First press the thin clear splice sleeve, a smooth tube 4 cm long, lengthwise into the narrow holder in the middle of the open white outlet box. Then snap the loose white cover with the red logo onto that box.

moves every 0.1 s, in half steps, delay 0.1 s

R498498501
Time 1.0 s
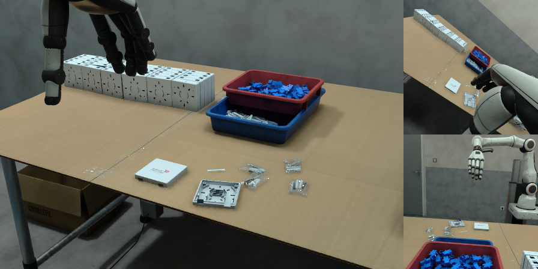C525 R458563435499600501550500587136t521485675i530648677m506649678r482650673l460647646e349496438

Ri499500500m500497500
Ri497500500m500473498r500485502l500497502
Ri494500500m501438479r501441491l502469509
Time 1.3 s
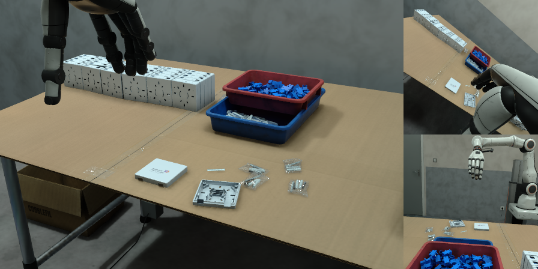C525 R458563435499600501550500587136t521485675i530648677m506648678r482650673l460647646e349496438

Ri493500499m502425446r502417458l509424494
Rm503448440r503433425l510416454
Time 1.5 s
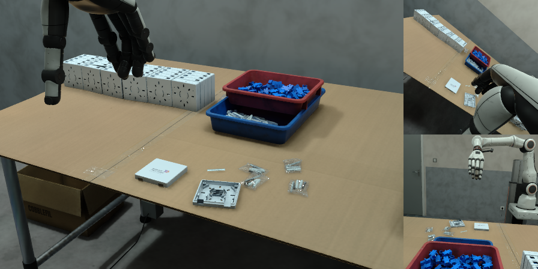C525 R458563435499600501550500587125t521485675i526648677m506614673r482623674l461636651e349496438

Rm502480460r502472437l506449436
Rr501496469l501488453
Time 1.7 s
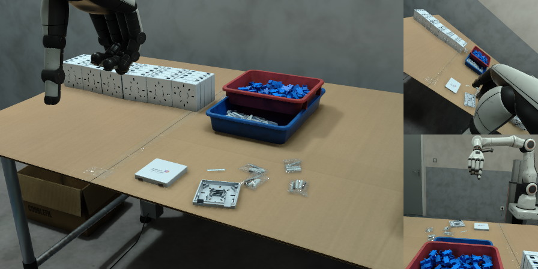C525 R458563435499600501550500587100t521484675i522644678m508566626r484561627l468567635e349496438

Rm500499491r501500493l500501483
Ri500501500r501500497l501501493
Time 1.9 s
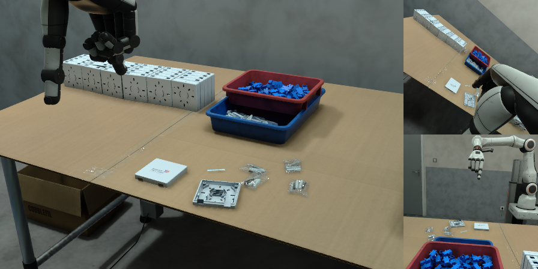C525 R458563435499600501550500587097t521484675i522643678m509562612r485557597l469554592e349496438

R503504505t500506501i500496500r500500498l501501495
R508510512500496500500t500511501i500490500
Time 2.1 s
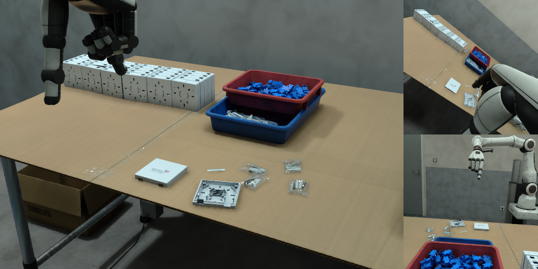C525 R458563435499600501550500587097t521484675i522643678m509562607r486557595l469554588e349496438

R518522522500492500500t500514501i500488500
R531534534500490500500t500513500i500489500
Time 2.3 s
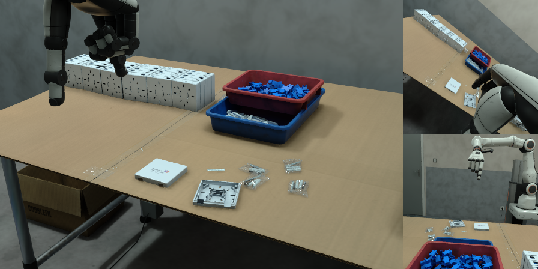C525 R459564436499600501549500587087t522491676i522637678m509562606r486557594l470555585e350496438

R542550548500486500500t500512500i500488500
R552560559501484497500t500512500i500489500
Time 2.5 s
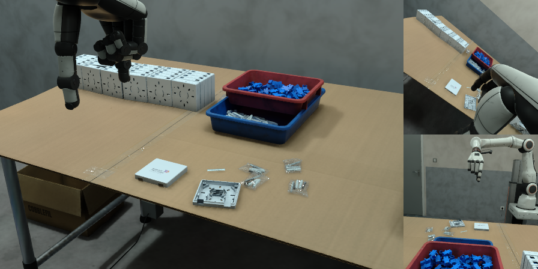C525 R462568439499600501545500589074t522500677i522630678m509562606r486557594l470555585e354497437

R558566565501482497500t500513500i500489500
R560568568501480497500t500511500i500488494
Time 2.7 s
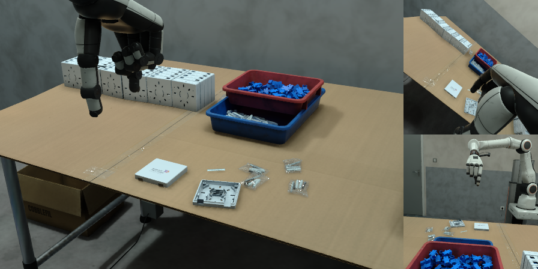C525 R468575445499600501540500592063t522508677i522621678m509562606r486557594l470555585e360499437

R559568567501480497500t500509498i500488488
R559566567503480496500t500509492i501489480
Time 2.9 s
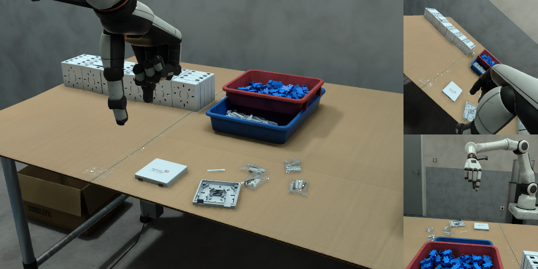C525 R475582453498600500533500595050t522516677i522613677m509562606r486557594l470555585e369502437

R559566567503480496500t501510484i502490485
R559568567502482495500t500506487i502490492
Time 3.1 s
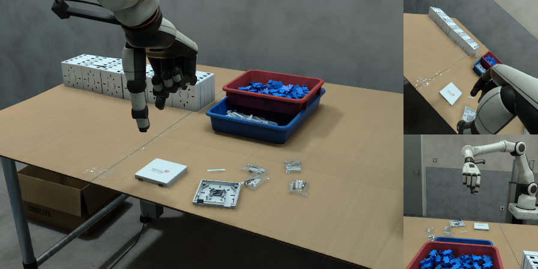C525 R481590460498600501525500597040t522522674i522604664m509562606r486557594l470555585e378506438

R560568568502482495500t500504490i501490498
R560566568503480496500t501507493i501489500
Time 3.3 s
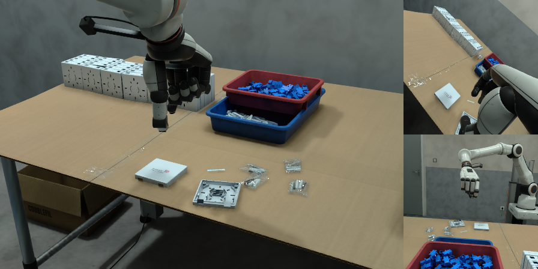C525 R487597467498600501518499598030t523528662i524598657m509562606r486557594l470555585e386512440

R558566565503480496500t502512494i501494500
R560570564503482496500t502510497i501495500
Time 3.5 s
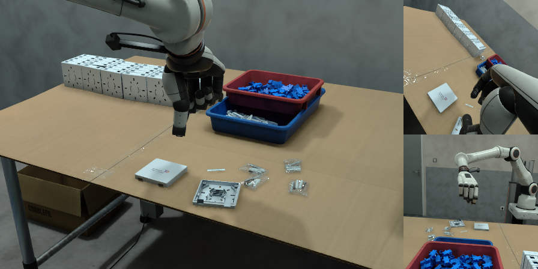C525 R494605475498600501511499599024t523531658i524591657m509562606r486557594l470555585e395519443

R555570559503484496500t501507499i500496500
R546568551503486496500t500507500i500496500
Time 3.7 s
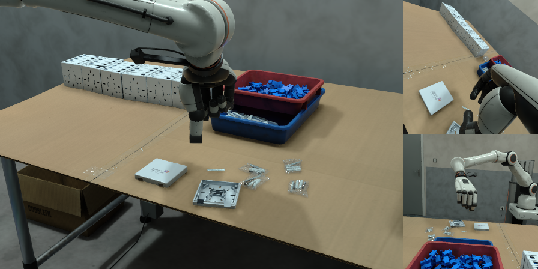C525 R500612482498600502503499600015t524539655i525588657m509562606r486557594l470555585e404529445

R533560537502490495500t500498499i500499499
R521550523502494495500t500503498i501493497m500500498r500500498l500500498
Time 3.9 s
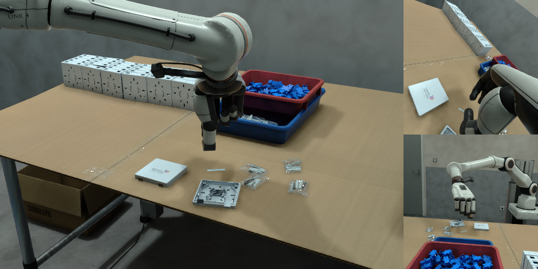C525 R506620488498600502498498600010t524543655i525586657m509562606r486557594l470555585e411540448

R513534512503496496500t500501500i500499500m500501500r501500500l501500500
R504518503t500505501m500500501r500500501
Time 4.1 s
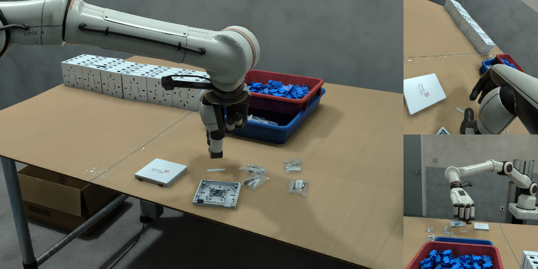C525 R508626491499600502495498600010t524542654i526584656m509562605r486557593l470555584e414546450

R500506500t500502501i499501501m500500501r500500501l500500501
Rt501506498i501494497m500500498r499500498l500500498
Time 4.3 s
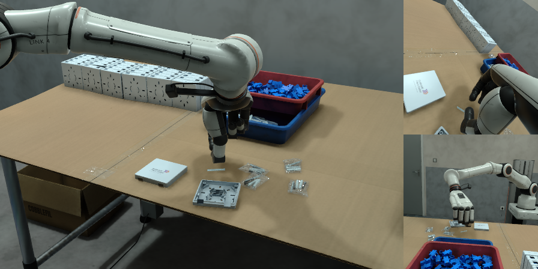C525 R509629491499600502494497600007t524545654i525584657m509562605r486557594l470555584e415548450

Rt500502500i500501500m500501500r499500500l501500500
Ri500502501m500500501r500500501l500500501
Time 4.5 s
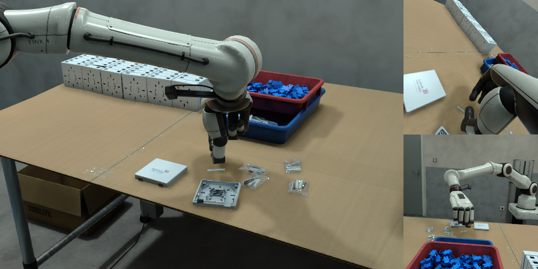C525 R509629491500600503494497600004t525547654i526583656m509562605r486557593l470555584e415548450

R497498499l500500501
hold
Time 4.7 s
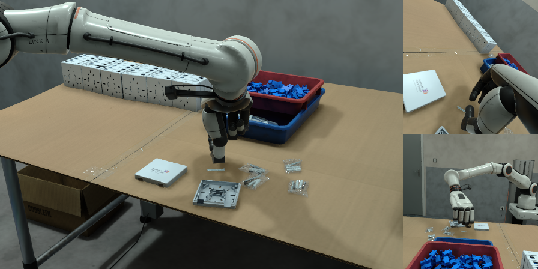C525 R509629491500600503494497600003t525549654i526584656m509562605r486557594l470555584e414548450

R499502498t500501500
R500520496
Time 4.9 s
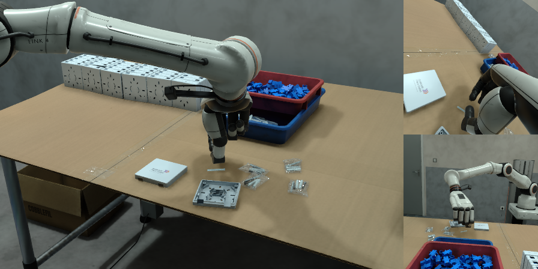C525 R509629491500600503494497600004t524548655i526585657m509562606r486557594l470555585e414548450

R501536493
R499534494499500498500
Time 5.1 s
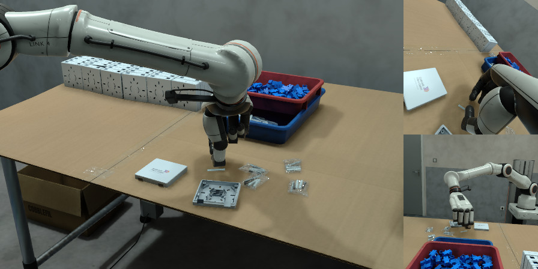C525 R509633491500600503494497600003t525549655i526585657m509562606r486557594l470555585e415549450

R498520496
R498514496
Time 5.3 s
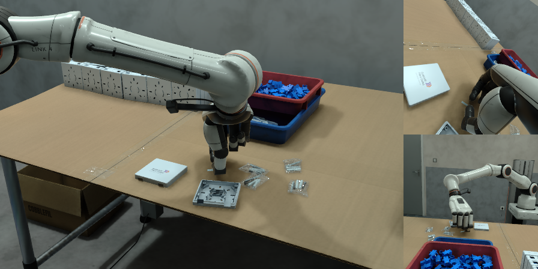C525 R509636490500600502494498600003t525549655i526585657m509562606r486557594l470555585e415550449

R498514496
R497508499
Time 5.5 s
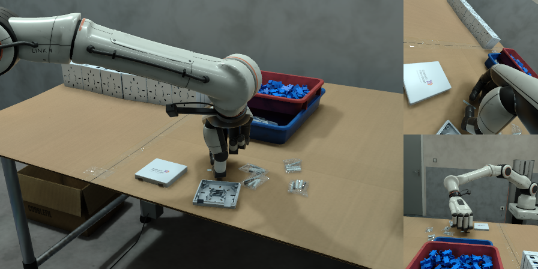C525 R509638490500600502494498600003t525549655i526585657m509562606r486557594l470555585e416550449

R497506499
hold
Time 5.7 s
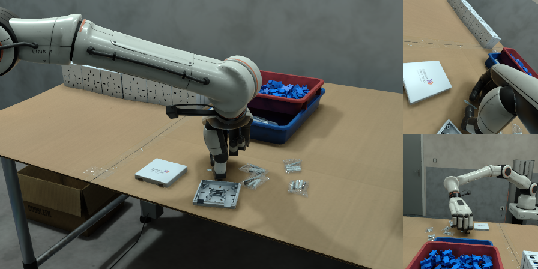C525 R509638490501600503494497600002t525549655i526584656m509562606r486557594l470555585e416551449

Rt500503500i500498501
Rt500504500i500496501
Rt500504500
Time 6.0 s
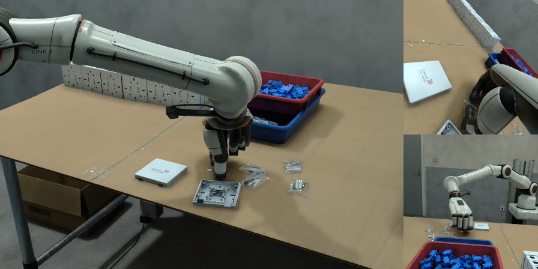C525 R509638490501600503494497600002t525550654i526584656m509562606r486557594l470555585e416551449

Rt500504500i500496501
Ri500496501
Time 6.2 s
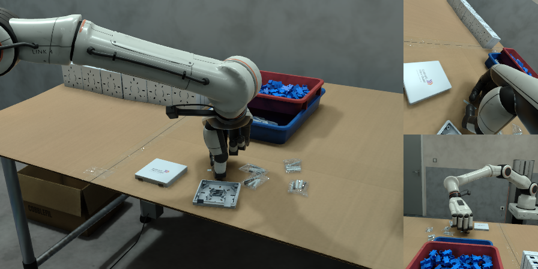C525 R509638490500600503494497600000t525553654i526581656m509561605r486557594l470555585e416551449

Rt500503500i500496501
Rt500503500i500496501
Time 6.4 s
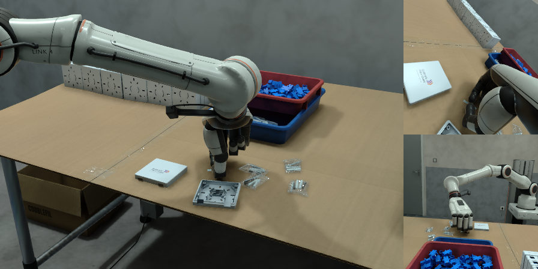C525 R509638490500600503494497600000t525555655i526579656m509561605r486557594l470555585e416551449

Rt500504500i500496501
Rt500500499i500500501
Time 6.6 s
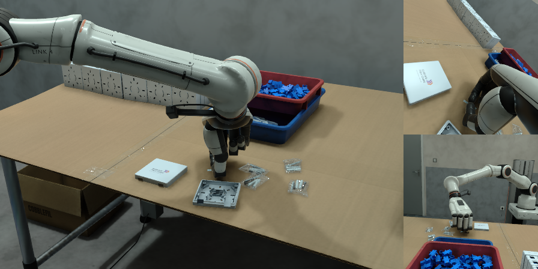C525 R509638490500600503494497600000t525556655i526576656m509561605r486557594l470555585e416551449

Rt500502498i500498499m500501498r500501497l501500498
Rt500503498i500497499m500499495r500500496l501501496
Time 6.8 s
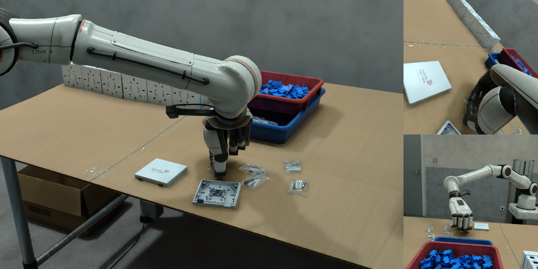C525 R509638490500600503494497600000t525557655i526576656m509561605r486557594l470555585e416551449

R498498496m500500495r500500496
R496490497m500500495r500500496l501501496
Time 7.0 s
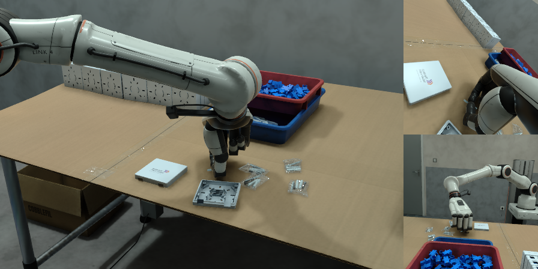C525 R509638490500600503494497600000t525557654i527575655m509562603r486557592l470556583e416551449

R497484499m500500495r500500496l501501497
R497478499m500500496r500500496l500501497
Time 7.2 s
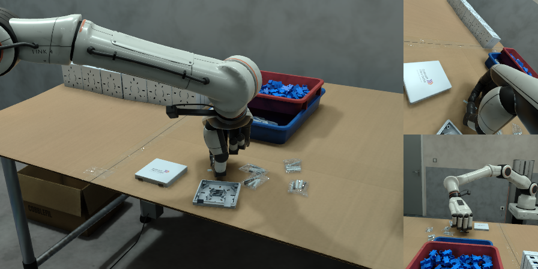C525 R509638490500600502494498600000t524557654i527575656m509562599r486557589l470556580e416550449

R497476499m500500496r500501496l500501497
R497476499m500501496r500501496l500501497
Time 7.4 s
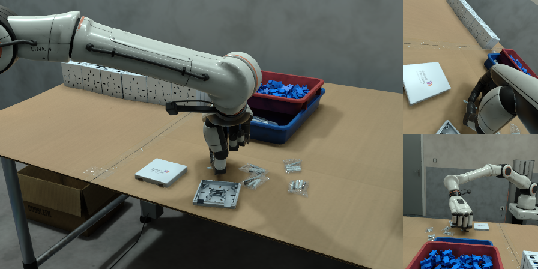C525 R509636490501600502494498600000t524557654i527575656m509561596r486557587l470557578e415549449

R498476501
R498478501m500501498r499502498l500501498
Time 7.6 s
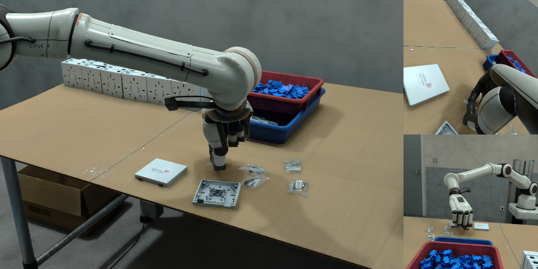C525 R509633490501600502494498600000t524557654i527575656m509562594r486558584l470558576e415549449

hold
R497494499
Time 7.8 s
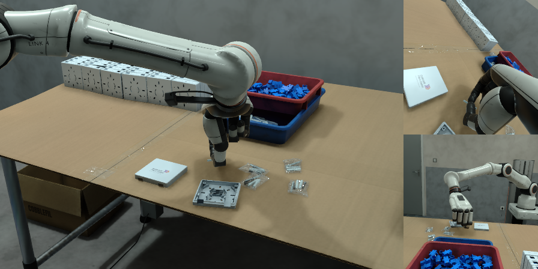C525 R509631490501600502494498600000t524557654i527575656m509563592r486558583l469558575e415548449

R497498499
hold
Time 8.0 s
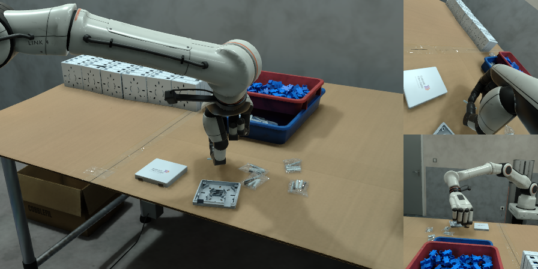C525 R509631490501600502494498600000t524557654i527575656m509563592r486559582l469559574e415548449

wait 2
R497496499
R495496498
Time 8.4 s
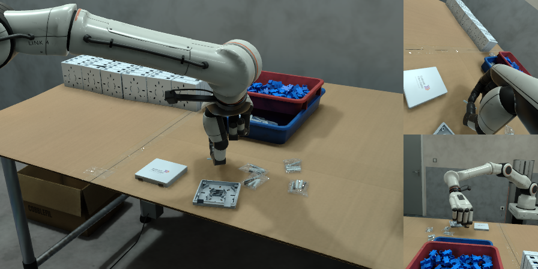C525 R509631490500600502494498600000t524557654i527575656m509563592r486559582l469559574e415548449

hold
hold
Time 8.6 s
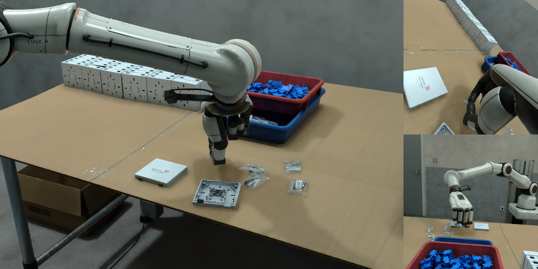C525 R509631490501600502494498600000t524557654i527575656m509563592r486559582l469559574e414547449

R499496498
R498492487499504503500
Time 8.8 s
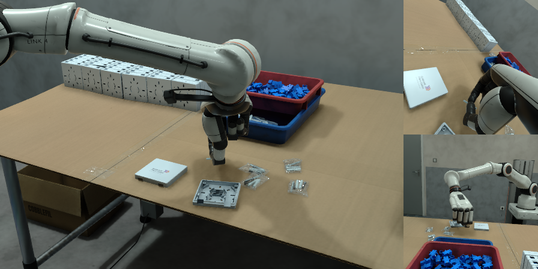C525 R509631490501600502494498600000t524557654i527575656m509563592r486559582l469559574e414547449

R499486471499508503500
R499482445500514504500
